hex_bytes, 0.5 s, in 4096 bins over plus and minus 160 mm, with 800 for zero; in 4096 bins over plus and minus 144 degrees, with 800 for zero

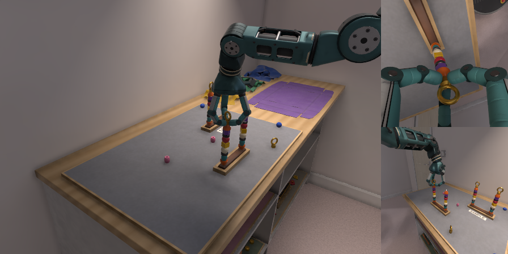R 113 344 710, 1 97 -22, 6 -22 -97, 10, tips 0 -13 134, 12 7 136, -12 7 136. Base. Camera 510, 1 44 90, 100 -2 0

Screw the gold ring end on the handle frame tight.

7E58037FF80078E9E8FFF8008068117F27F87F38167EE7F5800800800
